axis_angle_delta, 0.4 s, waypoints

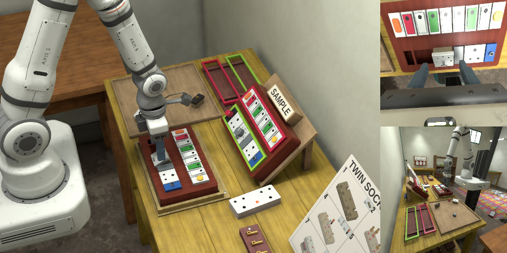R 377 64 95, 0 0 -100, 1 -100 0, 62. Base. Camera 177 -1162 1225, 18 74 -65, 96 -28 -6

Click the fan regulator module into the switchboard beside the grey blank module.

position: -0.1 0.0 -2.5; gripper: 5.8
base: 0.0 0.0 0.0
